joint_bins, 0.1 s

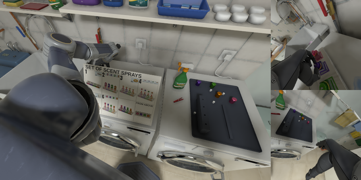R joints 96 49 -58 131 62 -101 11, 344 -342 255, 0 0 -100, 100 0 0, 96, tips 15 -12 123, 21 106 124, 4 106 125, -13 107 122, -28 104 102. L joints 62 87 -124 54 68 -67 108, 457 636 81, 0 0 -100, 21 -98 0, 6, tips 16 -33 107, 19 -62 109, 7 -45 70, -10 -41 62, -22 -41 56. Torso joints 671. Base. Head 39 52. Camera 91 48 675, 48 39 -79, 63 -78 0

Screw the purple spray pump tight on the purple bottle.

128 128 128 128 128 128 128 255 128 128 128 128 128 128 128 128 128 128 128 128 128 128 128 128 128 128 128 128 128 128 0 128 128 128 129 129 128 128 128 128 128 128 128 128 128 128 128 128 128 128 128 128
